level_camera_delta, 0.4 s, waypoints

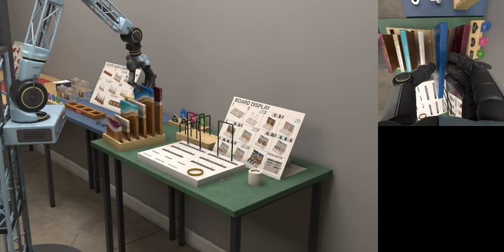R -237 527 2429, 16 97 21, 81 -25 53, 24, tips 0 -25 176, 30 22 178, 0 22 178, -30 22 178. Base. Camera 812, 0 29 96, 100 0 0

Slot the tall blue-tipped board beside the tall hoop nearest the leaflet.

R500503500500500500495t500504500i500496500m500497500r500497500 B500500501
